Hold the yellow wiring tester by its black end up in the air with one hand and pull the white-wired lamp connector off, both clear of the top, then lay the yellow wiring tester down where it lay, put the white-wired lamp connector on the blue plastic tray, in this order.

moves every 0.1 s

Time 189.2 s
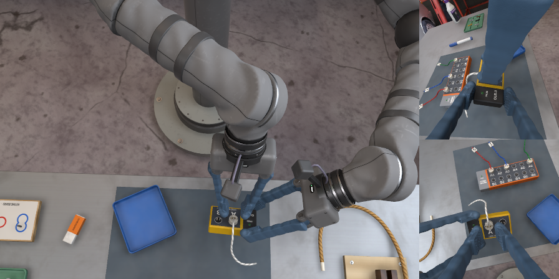C569 R512678283496590456401500510022e456619371 L518686280421558480509544589048e605656368

R500512494 L500500500500500500500
R500512495
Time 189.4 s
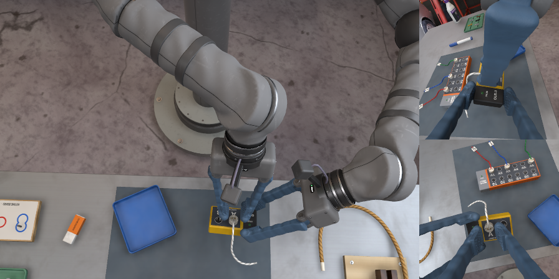C569 R512679282496590456401500510022e457620371 L518686280421558480509544589048e605656368

R500511495
R500508496
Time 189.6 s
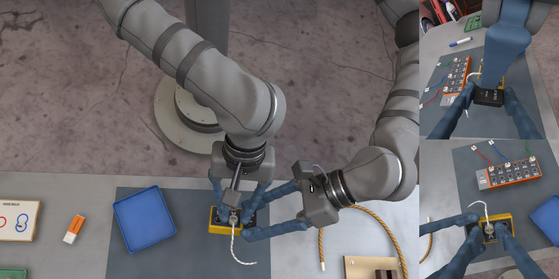C569 R512681281496590456401500510022e458621371 L518686280421558480509544589048e605656368

R500506497
hold
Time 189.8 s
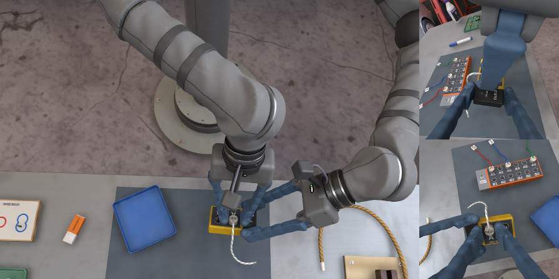C569 R512682281496590456401500510022e459622372 L518686280421558480509544589048e605656368

R500502499
hold
R500500500499500500479
